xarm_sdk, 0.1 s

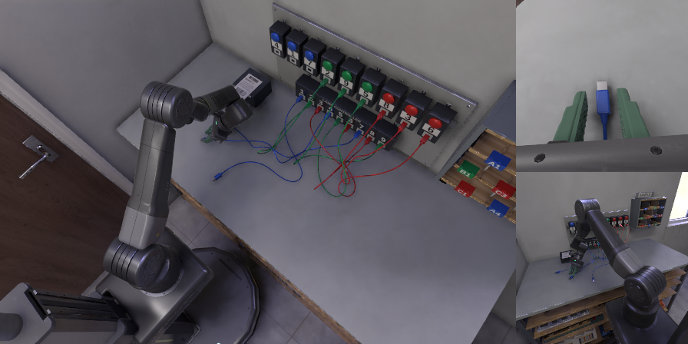R 529 267 34, -44 56 -71, 79 61 -1, 30. Base. Camera 230 -451 1145, 25 37 -90, 66 -74 -12
arm.set_servo_cartesian([528.5, 266.7, 34.3, -179.5, -44.9, 127.4])
arm.set_gripper_position(231)
base.move(0.0, 0.0, 0.0)

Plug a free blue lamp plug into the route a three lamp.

arm.set_servo_cartesian([527.0, 268.9, 20.6, -179.8, -44.9, 127.5])
arm.set_gripper_position(217)
